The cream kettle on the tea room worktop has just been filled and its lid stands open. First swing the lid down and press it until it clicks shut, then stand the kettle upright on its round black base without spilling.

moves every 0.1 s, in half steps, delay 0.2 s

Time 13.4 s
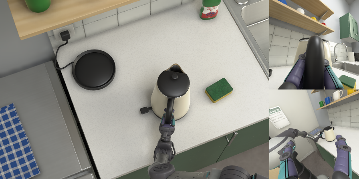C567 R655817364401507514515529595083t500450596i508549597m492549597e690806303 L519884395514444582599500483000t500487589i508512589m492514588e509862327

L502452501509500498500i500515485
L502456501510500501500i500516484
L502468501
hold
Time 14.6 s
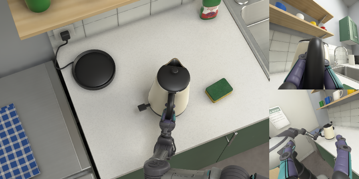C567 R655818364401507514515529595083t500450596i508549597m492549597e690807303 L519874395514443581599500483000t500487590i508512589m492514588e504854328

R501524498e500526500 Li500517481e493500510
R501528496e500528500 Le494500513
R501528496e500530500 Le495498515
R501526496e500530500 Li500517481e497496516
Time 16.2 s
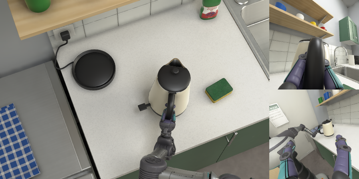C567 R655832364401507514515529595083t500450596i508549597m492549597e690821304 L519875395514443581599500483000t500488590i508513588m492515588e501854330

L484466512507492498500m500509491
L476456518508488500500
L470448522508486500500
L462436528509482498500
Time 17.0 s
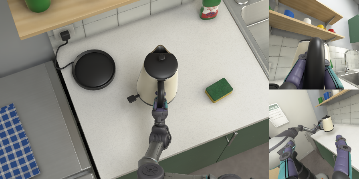C567 R655832364401507514515529595083t500450596i508549597m492549597e690821304 L508859404500442582600500500000t500488590i508513587m492516587e499854322

L439426542510472501500
L437430542508470500500
L435434541508468500500
L433444542508466500500
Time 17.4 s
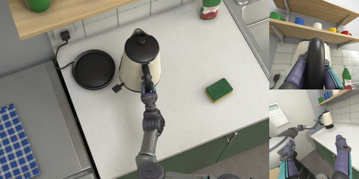C567 R655832364401507514515529595083t500450596i508549597m492549597e690821304 L494845413483441579598499520000t500488590i508513587m492516587e500853327

L433454542510464501500
L437468537510466501500
L445476531508470500500
L455484524508474502500m500509491
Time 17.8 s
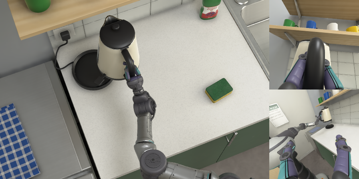C567 R655832364401507514515529595083t500450596i508549597m492549597e690821304 L479836422464440572590498544000t500487590i508513587m492516587e504849339

L466486517507480504500
L476486511507484504500
L483486507507488504500m500508492
hold
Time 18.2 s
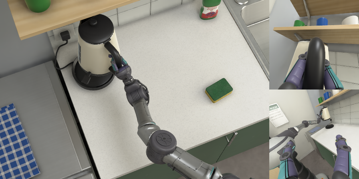C567 R655832364401507514515529595083t500450596i508549597m492549597e690821304 L469835428452440564581497558000t500487590i508513587m492516587e511846351

L503486497
Lm500508493
L504488493508500507500
hold
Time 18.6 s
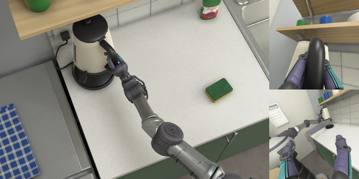C567 R655832364401507514515529595083t500450596i508549597m492549597e690821304 L467835429449440562579497561000t500487590i508513587m492516586e513846354

L504490493508500507500m500508492
L504488493
hold
L506490493507498506500m500508493
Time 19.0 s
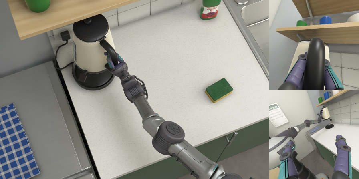C567 R655832364401507514515529595083t500450596i508549597m492549597e690821304 L466835429450438561579497561000t500487590i508513587m492516587e515847356

R503506497e500506500 L504496493t500491493e495504494
R503518497e500518500 L504506493e492514491
R504528495e500532500 L504520495e495528496
R503540497e500542500 L504530495e500540500
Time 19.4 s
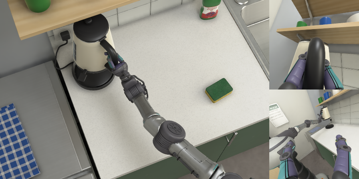C567 R655833364401507514515529595083t500450596i508549597m492549597e690823304 L467836429450438561579497562000t500487590i508513587m492516587e514849355

R503550497e502550501 L503540497m500508492e502548501
R503558497e504552501 L503548497e505552504
R503554497e502550501 L504546495e503548503
R503550497e502546501 L504540495e502544501
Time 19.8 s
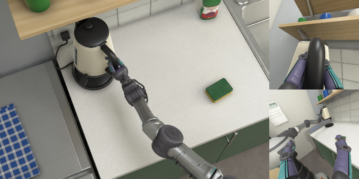C567 R655843364401507514515529595083t500450596i508549597m492549597e690833304 L467846429450438561579497562000t500487590i508513587m492516587e514859355

R501544496e500544500 L504534495m500507493e500544500
R501544496e500544500 L504536495m500507494e500544500
R503546497e500546500 L504536495e500544500
R503546497e502546501 L503536497e502544501
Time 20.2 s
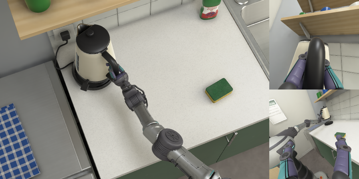C567 R655854364401507514515529595083t500450596i508549597m492549597e690843304 L467857429450438561579497562000t500487589i508513587m492517586e515870355

R503542497e500546500 L503532497m500507493e500542500
R501542496e500544500 L504532495e500542500
R501544496e500544500 L502534494508500507500e498542499
R503540497e500544500 L504530495e499542498
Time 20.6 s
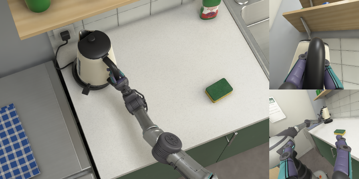C567 R655864364401507514515529595083t500450596i508549597m492549597e690853304 L467867429450438561579497562000t500487589i508513587m492516587e515879356

R502530499e498538499 L503520497e495534494
R503516497e499524502 L503506497m500507494
hold
L506490493
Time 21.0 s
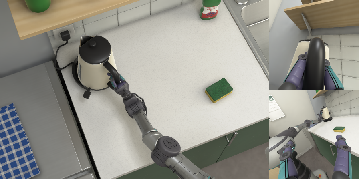C567 R655872364401507514515529595083t500450596i508549597m492549597e690861304 L467875429450438561579497561000t500487590i508513587m492517586e515888356

hold
hold
hold
L501490498502500499500
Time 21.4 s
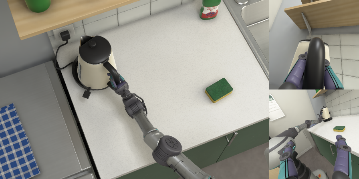C567 R655872364401507514515529595083t500450596i508549597m492549597e690861303 L467875429451437560579497561000t500487589i508513587m492517587e516888357

L495492503500500494500
L494496507500500494500
L496500505499500496500
L500504500
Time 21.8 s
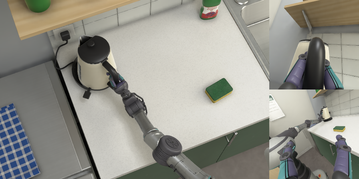C567 R655872364401507514515529595083t500450596i508549597m492549597e690861303 L465876430448441562579495561000t500487590i508513587m492517587e517889358

R501500496 L502506494
hold
L506492493505500504500
L504492493
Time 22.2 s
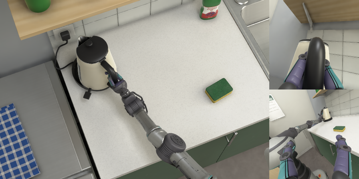C567 R655872364401507514515529595083t500450596i508549597m492549597e690861303 L464878432446444563579494561000t500487589i508513587m492517586e520892360

hold
hold
L504500493493498496500t500492494i500514485m500505495
L502504494485498493500t500498499i500506496m500502499
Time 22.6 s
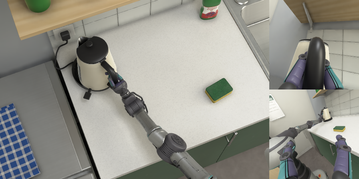C567 R655872364401507514515529595083t500450596i508549597m492549597e690861303 L464878432446444563579493561000t500487589i508513587m492517586e520892360

L501506496484498491500t500501500i500500501m500499500
L499512504478498489500i500499501
L498516506476498489500t500500499m500500499
L498516506476498489500t500501500i500500499m500500499
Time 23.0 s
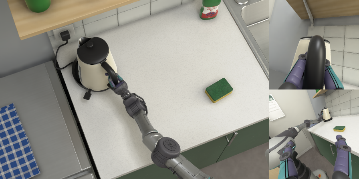C567 R655872364401507514515529595083t500450596i508549597m492549597e690861303 L464880431441455567577495564000t500489590i508512589m492515588e512885353

L498512506482498490500t500508503i500494502m500493503
L499506504487500494500t500509504i500493504m500490506
L499504502t500513505i500490505m500485507
Lt500516506i500484507m500479508
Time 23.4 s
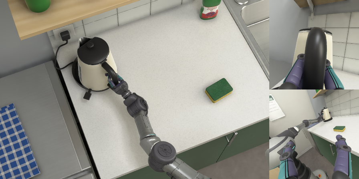C567 R655872364401507514515529595083t500450596i508549597m492549597e690861303 L464883432438471572576499565000t500489589i508510589m492513588e510885350

Lt500521506i500479507m500478507
Lt500522505i500478506m500479506
Lt500522504i500478504m500480504
Lt500519502i500480502m500483502
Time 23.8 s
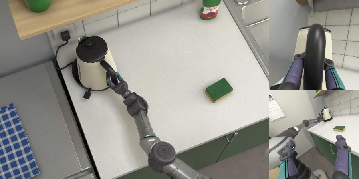C567 R655872364401507514515529595083t500450596i508549597m492549597e690861303 L464883433438472573576500565000t500499592i508500594m492499594e510885350

Lt500514501i500484501m500486501
Lt500509500m500490500
Li500496500
hold
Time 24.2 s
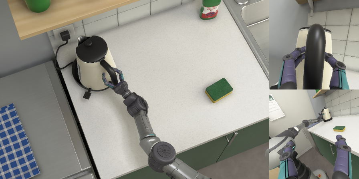C567 R655872364401507514515529595083t500450596i508549597m492549597e690861303 L464883433438472573576500565033t500522596i508477597m492479597e510885350

hold
L501500496
L508502486497500497500
L521506473493502494500
